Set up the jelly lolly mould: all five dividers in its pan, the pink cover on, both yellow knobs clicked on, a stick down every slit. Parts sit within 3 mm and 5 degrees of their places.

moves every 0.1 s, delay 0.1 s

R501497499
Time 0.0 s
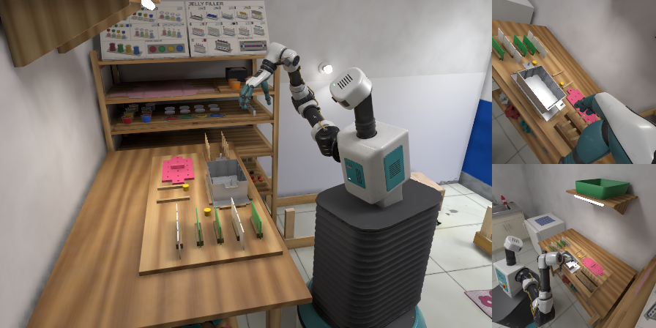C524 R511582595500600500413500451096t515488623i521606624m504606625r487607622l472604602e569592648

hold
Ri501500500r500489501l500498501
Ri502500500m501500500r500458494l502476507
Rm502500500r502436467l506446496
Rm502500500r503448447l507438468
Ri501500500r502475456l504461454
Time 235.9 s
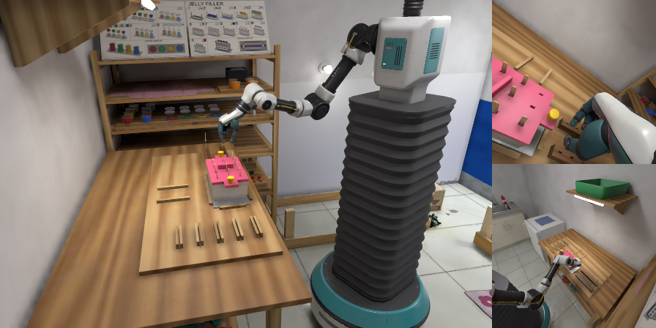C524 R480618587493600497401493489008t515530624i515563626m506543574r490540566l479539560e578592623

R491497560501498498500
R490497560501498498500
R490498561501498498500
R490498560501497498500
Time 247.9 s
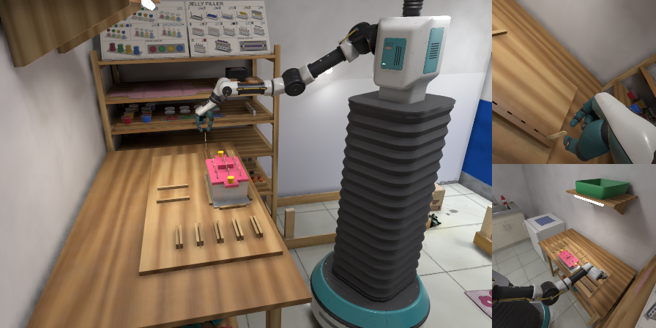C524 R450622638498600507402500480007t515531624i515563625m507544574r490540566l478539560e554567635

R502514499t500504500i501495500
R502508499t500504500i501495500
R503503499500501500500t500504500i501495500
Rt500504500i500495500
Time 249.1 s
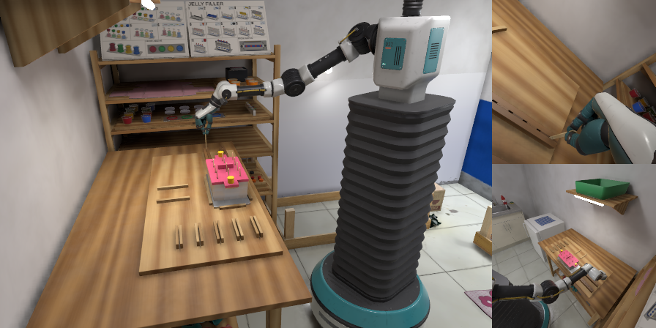C524 R450623637499600507402500481000t515537625i517549625m507544571r490540563l479539557e554567634

R508467475
R510474460m500500497r500500497l500500498
R511479450
R512483444
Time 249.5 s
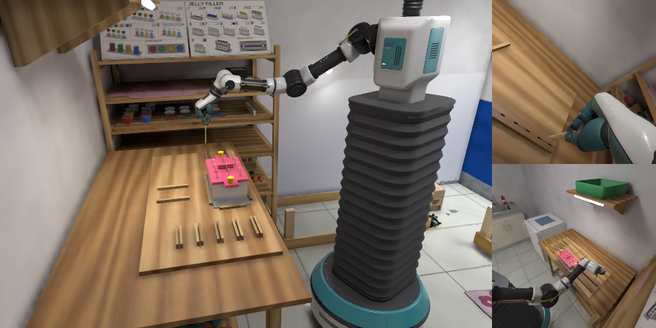C524 R452611629498600507402500481000t514538626i517549625m507544568r490540560l479540555e556569636

R512483444m500500497r500501498l500501498
R512483445
R512483445
R513484444t503514495m500501498r499501499l500501499
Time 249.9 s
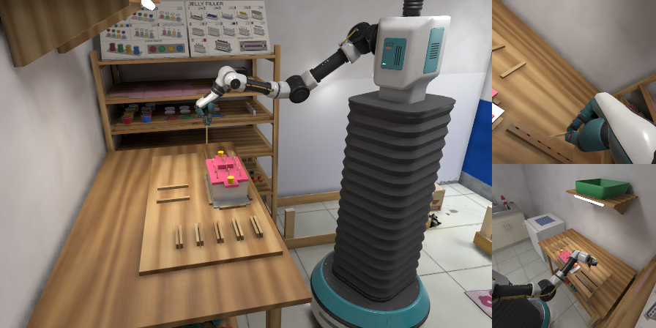C524 R455605610498600507402500481000t514538626i517549625m507544565r490541558l479540553e557574625

R512484445
R513486444500501501500
R513489445499504502500i501494498r500501499
R513494448498506503500
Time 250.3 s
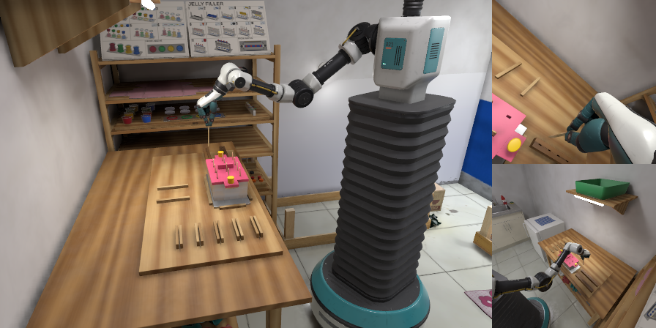C524 R460599586498600507402499482000t515538625i517549625m507545563r490542557l478542551e558575609

R511496452497507504500
R509500463498506504500
R507503474498505503500
R505507485499503502500
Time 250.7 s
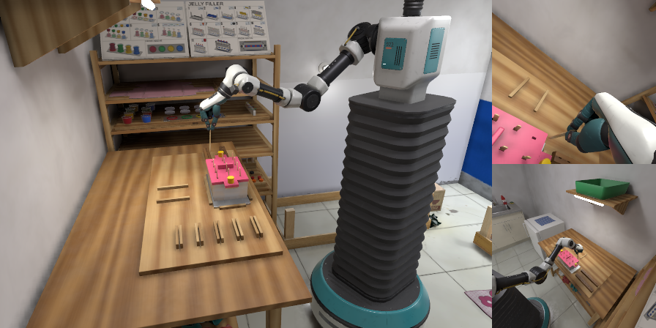C524 R464598567494600504401495490000t515539625i517551625m507545563r490542556l478542551e562576595

R504509491
R503507495
hold
hold
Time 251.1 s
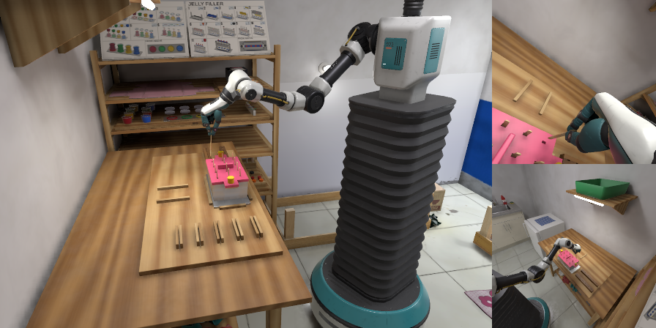C524 R465602563493600503401493493000t515539625i517551625m507545563r490542556l478542551e565577592

hold
Rt502510497i501494498r500501500l501499501
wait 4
Rl501499501
hold
hold
hold
R500499499500500496500
R499501499501500492500
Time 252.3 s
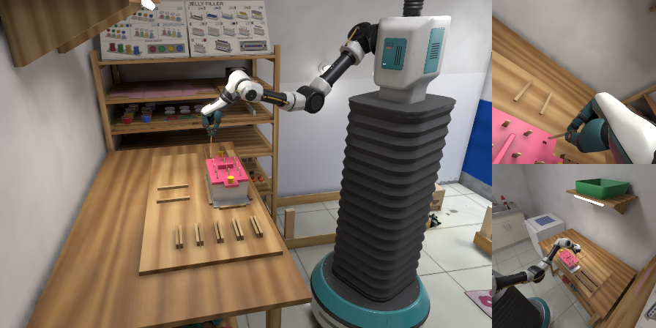C524 R465602562493600503401493493000t515539625i517551625m507545563r490543557l479540553e565577591

R499502499
R501504499
R502505500
R502506500
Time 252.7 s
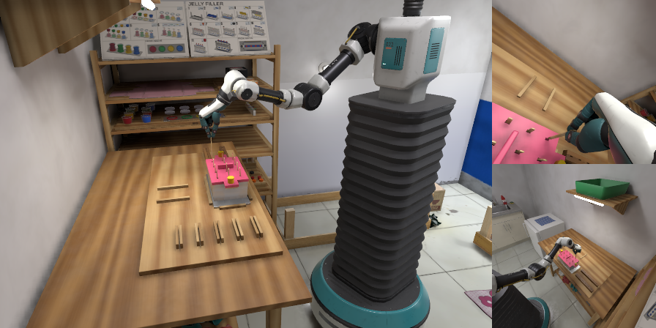C524 R465604562500600504400500493000t515539625i517551625m507545563r490543557l479540553e562574590

R501507500
R501509500
R501514500
R502520499
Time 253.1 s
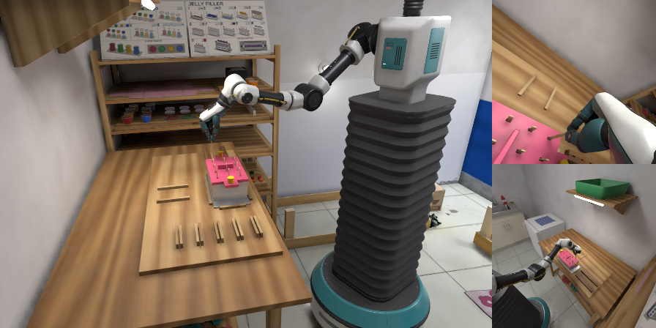C524 R465608562500600504400500493000t515539625i517551625m507545563r490543557l479540553e563574590

R502527499
R502532500
R501531500
R501526500
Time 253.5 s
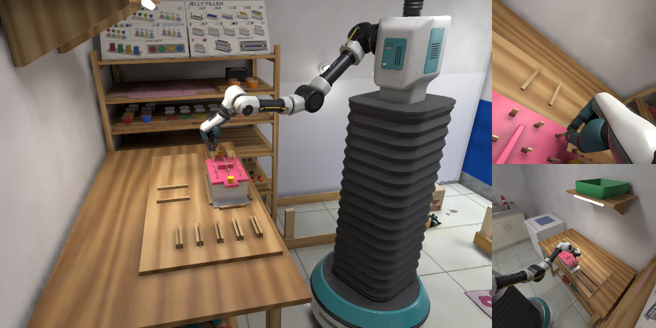C524 R465619562500600504400500493000t515539625i517551625m507545563r490543557l479540553e564576591

R501517499
R502510500
hold
hold
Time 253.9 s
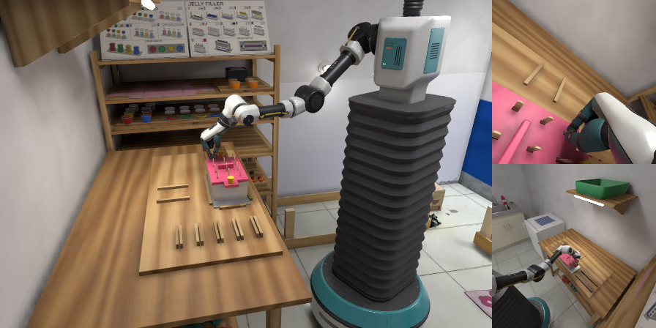C524 R464626562500600504400500493000t515539625i517551625m507545563r490543557l479540553e564576590

R501498500
hold
hold
Rt501505499i500497499
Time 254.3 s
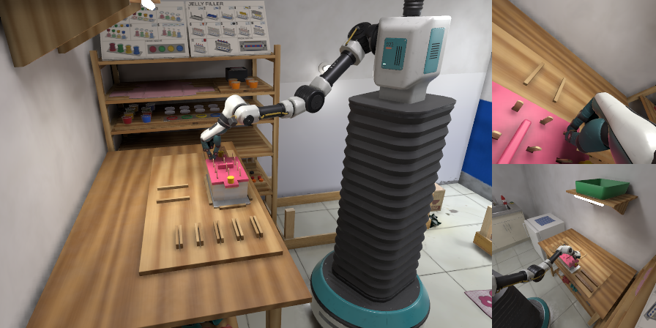C524 R464626562500600504400500493000t515539625i517551625m507545563r490543557l479540553e564576590

Rt500501500i500501500
Rt500498500i500502501
Rt500496499i499505501
Rt501491499i498515501m500499503r500499502l500500502
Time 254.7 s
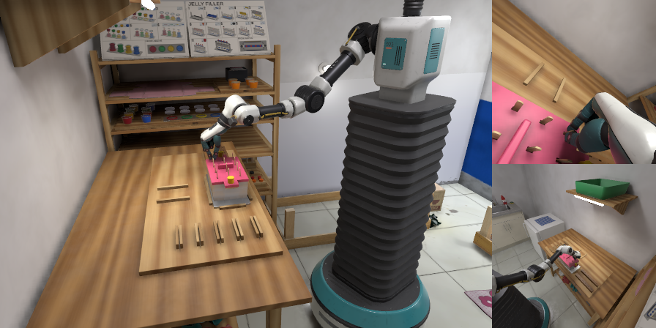C524 R464626562500600504400500493000t514536625i517551625m507545563r490543557l479540553e564576590

Rt501489499i498514499m500499507r500498504l500500503
Rt501495499i499512499m500498507r500499503l500499503
Rt500500499i500504499m500499506r500497504
Rt500503500i500500501m499500505r500498504l500500502
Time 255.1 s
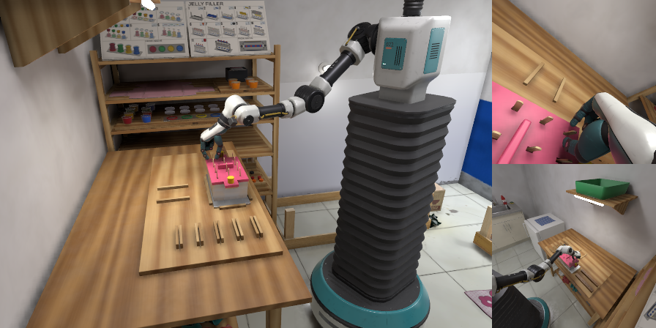C524 R464626562500600504400500493011t515528624i515565625m507543569r490541560l479539555e564576590

Ri500498500m500500502l500500502
Rm500500502r500500502
Rm500500502r500500502l500500502
R501497500
R500495499r500501501l500500502
R498494499r500501501
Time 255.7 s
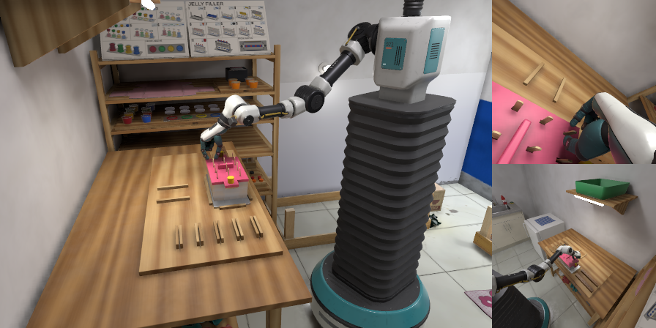C524 R464626562500600504400500493008t515530624i515563625m506543574r490539565l478539558e564576590

R497493500
R498490500
R499484500
R503476502499499500500
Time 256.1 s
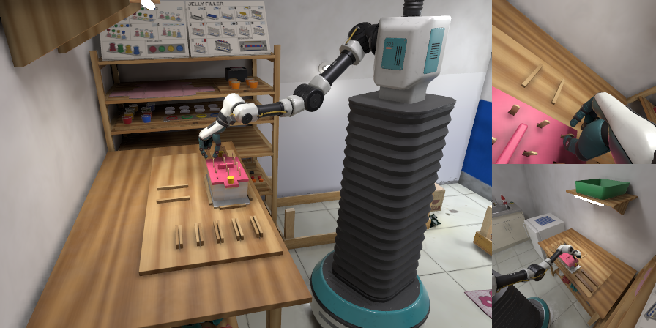C524 R463624562500600504400500493008t515530624i515563625m506543574r490540566l478539560e563575590

R509470507
R517467515499497500500
R525466523499495500500
R530467529498494499500
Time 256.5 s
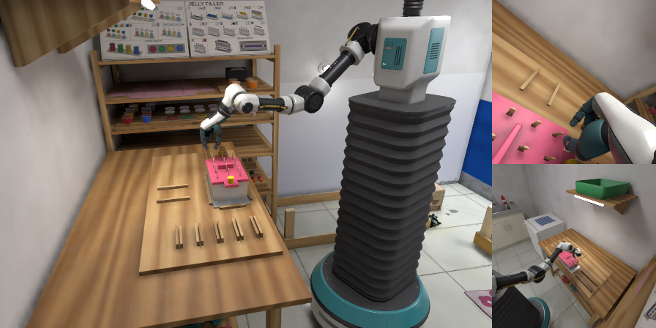C524 R465614564499600503400500491008t515530624i515563625m506543574r490540566l478539560e564578593

R532469530498493499500
R529473527499494499500
R523479520499495499500
R515486512
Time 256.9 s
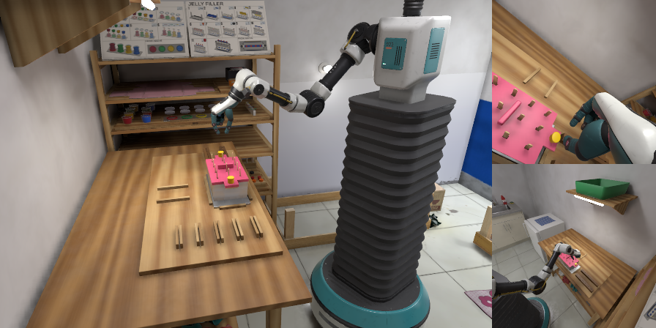C524 R476603576499600501402499483008t515530624i515563625m506543574r490540566l478539560e569585608

hold
R503497501
hold
hold
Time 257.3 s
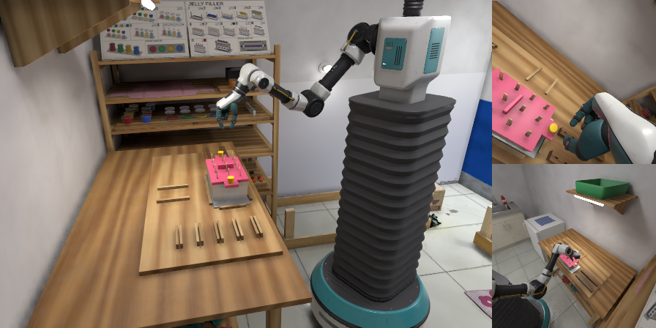C524 R480600579500600500402500480008t515530624i515563625m506543574r490540566l478539560e570586613

hold
hold
hold
hold
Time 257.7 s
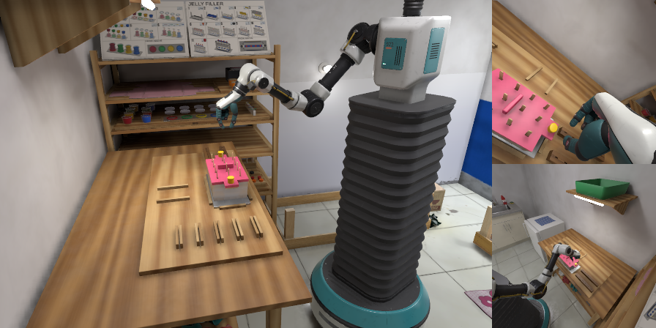C524 R480600579500600500402500481008t515530624i515563625m506543574r490540566l478539560e569586613

hold
hold
hold
hold
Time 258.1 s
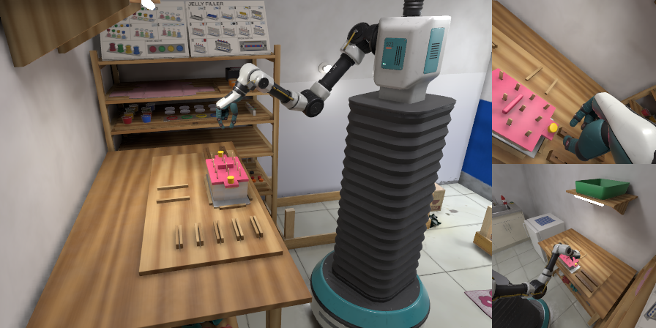C524 R480600579500600500402500481008t515530624i515563625m506543574r490540566l478539560e569586613

done
